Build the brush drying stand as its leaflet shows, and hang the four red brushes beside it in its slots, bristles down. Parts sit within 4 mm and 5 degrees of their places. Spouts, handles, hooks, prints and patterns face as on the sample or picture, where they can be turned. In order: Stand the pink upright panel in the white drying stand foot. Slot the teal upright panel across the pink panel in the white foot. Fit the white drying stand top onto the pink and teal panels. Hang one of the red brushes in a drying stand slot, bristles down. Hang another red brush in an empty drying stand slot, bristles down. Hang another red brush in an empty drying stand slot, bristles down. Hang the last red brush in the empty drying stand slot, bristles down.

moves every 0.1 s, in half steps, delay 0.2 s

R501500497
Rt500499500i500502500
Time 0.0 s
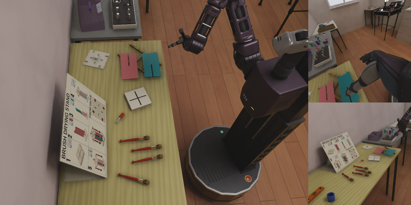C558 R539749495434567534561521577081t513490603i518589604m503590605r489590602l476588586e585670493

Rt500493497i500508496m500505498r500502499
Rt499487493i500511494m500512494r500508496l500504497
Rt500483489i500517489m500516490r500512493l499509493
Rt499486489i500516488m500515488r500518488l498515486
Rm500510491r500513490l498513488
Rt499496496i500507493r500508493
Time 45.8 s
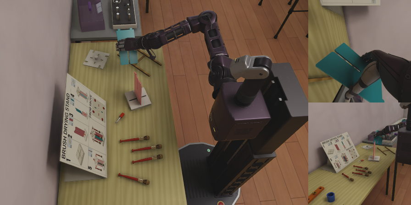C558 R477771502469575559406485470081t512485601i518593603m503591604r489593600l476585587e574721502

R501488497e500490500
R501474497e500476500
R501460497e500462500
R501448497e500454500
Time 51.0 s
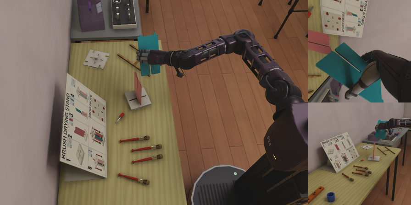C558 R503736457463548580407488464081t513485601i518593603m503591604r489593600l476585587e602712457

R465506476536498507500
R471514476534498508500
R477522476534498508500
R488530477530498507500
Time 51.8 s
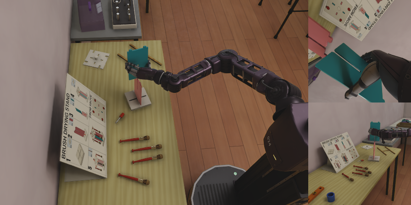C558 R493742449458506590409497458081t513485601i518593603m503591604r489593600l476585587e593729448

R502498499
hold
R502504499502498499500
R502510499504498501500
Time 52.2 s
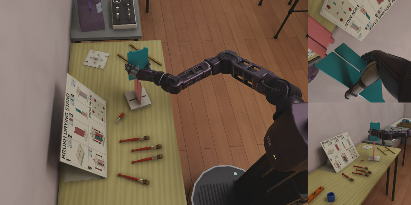C558 R493743449458506591409497458081t513485601i518593603m503591604r489593600l476585587e593729448

R502512499504498501500
R501512497
R501506497503498501500
hold
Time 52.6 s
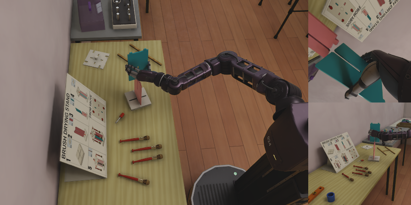C558 R493745450457504590410497457081t513485601i518593603m503591604r489593600l476585587e593730447

R502498499500500500500
hold
hold
hold
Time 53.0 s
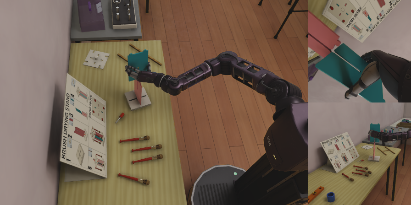C558 R493745450456503590410497456081t513485601i518593603m503591604r489593600l476585587e593730447

hold
hold
R501496497
hold
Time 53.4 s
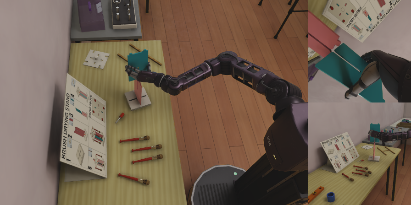C558 R493745450456503590410497456081t513485601i518593603m503591604r489593600l476585587e593730447

hold
hold
R501504497t501507502i498494502m500498500
R501512496503502501500t501508502
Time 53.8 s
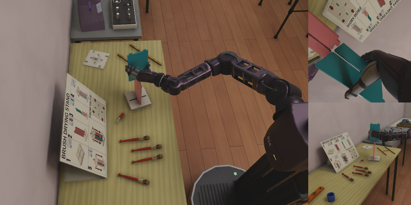C558 R493745450456503590410497456081t513485601i518593603m503591604r489593600l476585587e593730447

R503516495i499494502
R503518497t499507502m500498501
R501530497t498505501
R501544497
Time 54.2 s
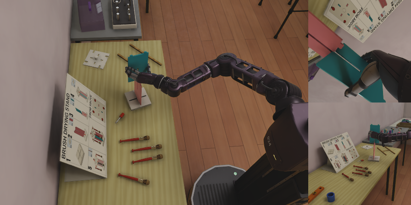C558 R493748449457502590410497457081t514488602i517594602m503592604r489593600l476585587e593732446

R501556497
R502560499e497522484
R501560497e494522483
R501556497
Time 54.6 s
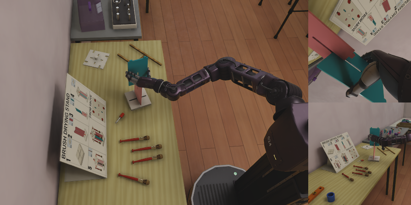C558 R493759450457502590410497457081t511488602i517594602m503592604r489594600l476585587e593737443

R501546497
R501536497
R501534496
R501538497
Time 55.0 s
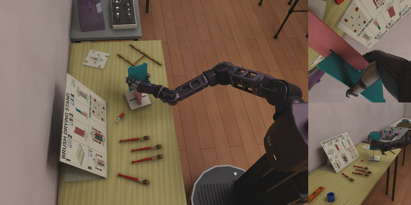C558 R493768449457502590410497457081t511488602i517594602m503592604r489594600l476585587e592741440

R501544497t502504502m500496501
R501550497
R501554497i501492503
R501550497t503508502m501498500
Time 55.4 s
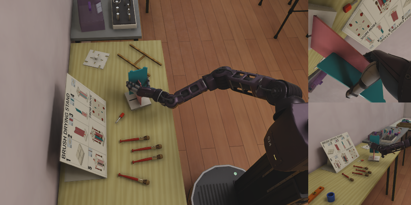C558 R493777449457502590410497457081t511485601i517593602m503591605r489593600l476585587e591745436

R501540497
R501530497
R501516497
hold
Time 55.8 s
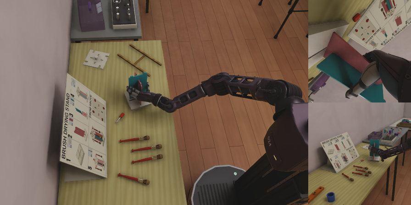C558 R493786449457502590410497457081t512487602i517593603m503591604r489593600l476585587e590749431

hold
Rt501506502i500491503m499496501r500499500
R501500497t501509503i500490504m499495501
R501504497t501510503
R501506497t501512503m500497500
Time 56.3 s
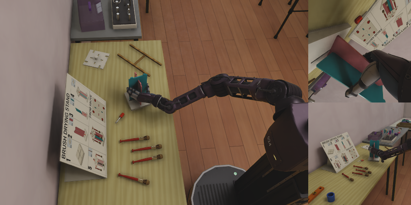C558 R493787449457502590410497457081t513486602i517592603m503590605r489593600l476585587e589749430

R501508497
R501510497
R501512497
R499510498
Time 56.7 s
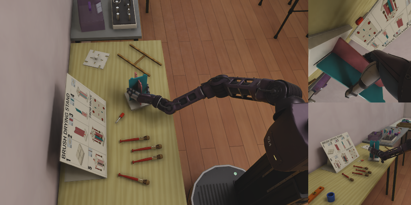C558 R493789449457502590410497457081t513487602i517593603m503591604r489593600l476585587e589750429

R499510498
R501510497t500510503m501496501
R502510499498500501500
R500510500
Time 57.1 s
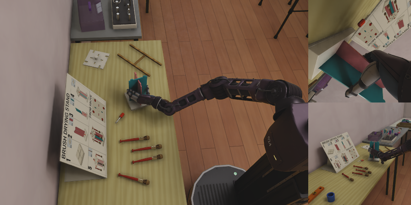C558 R493791449457502590410497457081t513487602i517593603m503591604r489593600l476585587e588751427

R501508497
R502508499
R502510499
Rt505512503m500497500
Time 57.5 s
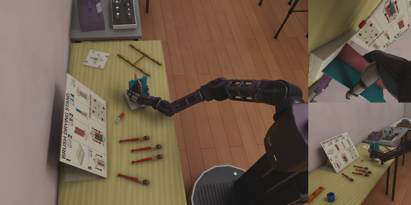C558 R493792449457502590410496457081t510486602i517593603m503591605r489593600l476585587e588752426

hold
hold
R502500499t507510503m501495501
R499494498t505507503i502493503m501496501
Rt501502501i500497501m500499500
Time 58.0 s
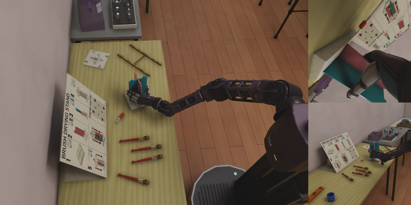C558 R493792449457502590410496457081t509488602i516593602m502592604r489593600l476585587e588752426

Rt498500499i499501499m499502499r500501499l500501500
R502498499t498500499i499504498m499504498r500504498l500502499
Rt499497498i500508496m500506497r500506496l500504498
Rt505493496i501507495m501507496r500506497l500512491
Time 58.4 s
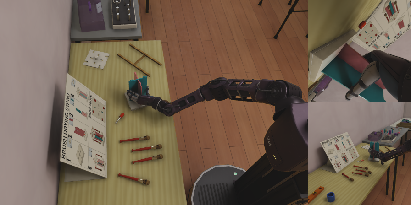C558 R493792449457503590410497457081t510485601i516593602m502592604r489593600l476585587e588752427

Rt501495497i502508494
Rt501498499i501504497
Rt501500500i501503498l499503498
Rt506499500l499502498
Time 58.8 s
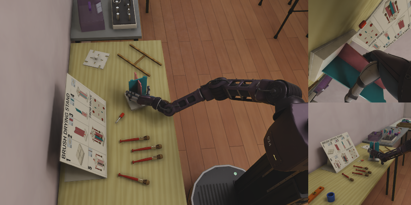C558 R493792449457503590410497457081t512479598i517599599m503599600r489600596l477594582e588751427

Rt501500500i501502498
hold
Rt498500500
hold
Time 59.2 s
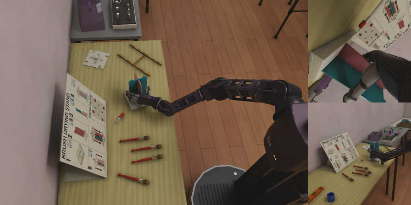C558 R493792449457503590410497457081t514479598i518599600m503600600r489600596l476597579e588751427

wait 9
R506498492
R509496484
R516494472
R522492459501498497500
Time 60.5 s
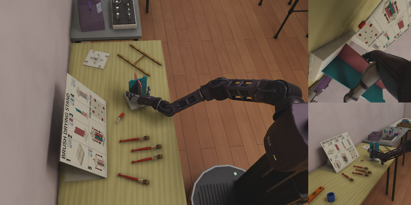C558 R494792448457503590410497457081t513479598i518599600m503600600r489600596l476597579e589752427

R528488444
R532484439500500500500e518502509
R527484447
R517488463
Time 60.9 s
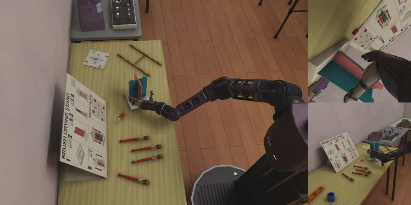C558 R499790437456503590410498456081t513479598i518599600m503600600r489600596l476597579e593753429

R510494480
R504498492
hold
hold
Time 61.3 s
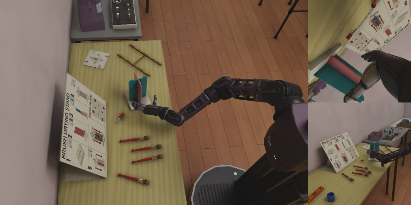C558 R502788432457503590410498457081t513479598i518599600m503600600r489600596l476597578e594753429

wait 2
Ri500502498m500499500
Rt500502501i499499500m500484502r500493502l500499501
Rt500506503i497495502m501455493r500464502l501484509
Rt500509505i496493503m502444474r501439481l504451506
Rt501508504i496495502m502457463r502447463l506439482
Rt500505503m502481474r501471463l504456463
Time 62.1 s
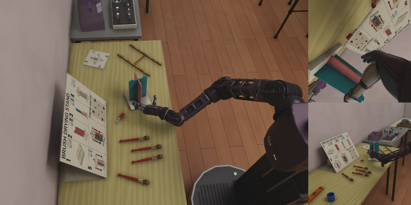C558 R502788432457503590410497457081t513483600i516593603m504567598r489576600l477587585e594753429

Rr500492478
Rm500499494r501499490l500499486
Rr501500495l501500496
R504484499499498498500t499517502i500488502l501500498
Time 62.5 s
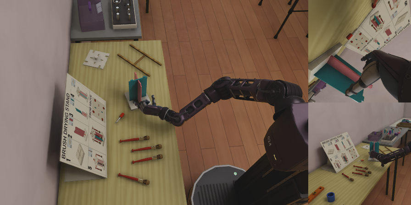C558 R502788432457503590410497457062t513489603i513590604m505537566r491533560l481532553e594753429

R506458500497496497500r500500499
R508430499491494492500t500515501i500488501
R509410497488490489500t500510500i500489500
R508396493485486486500t500511500i500489500
